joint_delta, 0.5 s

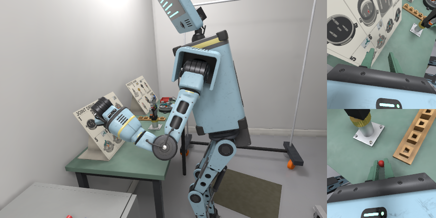R joints -7 46 -24 132 -149 43 -3, 301 -175 816, 49 51 -70, 72 -70 -1, 16. L joints 28 34 7 110 74 -94 136, 457 298 971, 32 -63 -71, -89 -46 0, 41. Torso joints 488. Base. Camera -102 1049 1354, 32 -89 -33, -95 -31 -7

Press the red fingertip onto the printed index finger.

R754513419601685734464484 B500500500
